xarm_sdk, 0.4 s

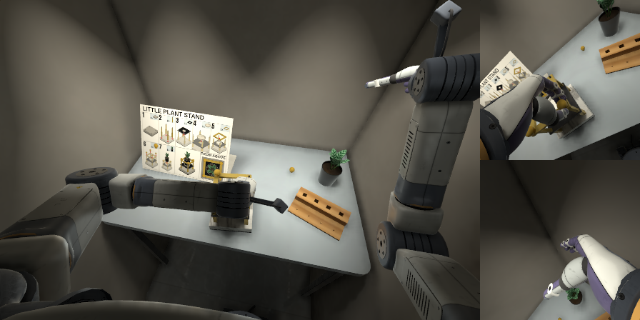R 679 -270 1321, 74 34 -57, 42 -91 0, 96, tips 15 -12 123, 21 106 124, 4 106 125, -13 107 122, -28 104 102. L 442 53 1006, 0 0 -100, -100 2 0, 15, tips 15 -31 124, 24 -61 125, 6 -61 126, -10 -42 56, -22 -42 51. Base. Camera 128 15 1568, 65 13 -75, 19 -98 0
right.set_servo_cartesian([678.6, -270.3, 1320.7, 179.9, -55.0, 24.9])
right.set_gripper_position(850)
right.move_thumb(15.0, -12.1, 123.1)
right.move_index(21.1, 105.7, 124.2)
right.move_middle(4.0, 106.3, 125.3)
right.move_ring(-12.5, 106.7, 121.6)
right.move_little(-28.1, 104.4, 102.2)
left.set_servo_cartesian([442.4, 53.3, 1006.1, -179.9, -0.1, -91.0])
left.set_gripper_position(131)
left.move_thumb(15.5, -31.0, 124.0)
left.move_index(24.2, -60.8, 125.2)
left.move_middle(6.1, -60.6, 125.5)
left.move_ring(-10.5, -42.4, 55.9)
left.move_little(-21.8, -41.9, 51.0)
base.move(0.0, 0.0, 0.0)

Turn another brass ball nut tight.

right.set_servo_cartesian([678.4, -270.8, 1320.8, 179.8, -55.0, 25.0])
right.move_thumb(14.9, -12.0, 123.1)
right.move_index(21.1, 105.6, 124.3)
right.move_ring(-12.6, 106.7, 121.6)
left.set_servo_cartesian([442.4, 52.9, 1007.8, -179.8, -0.1, -91.0])
left.set_gripper_position(1)
left.move_thumb(19.5, -66.0, 108.0)
left.move_index(21.2, -43.8, 118.2)
left.move_middle(5.1, -42.6, 116.5)
left.move_ring(-10.4, -43.3, 55.9)
left.move_little(-20.8, -39.9, 55.0)
base.move(-0.1, 0.0, 0.0)
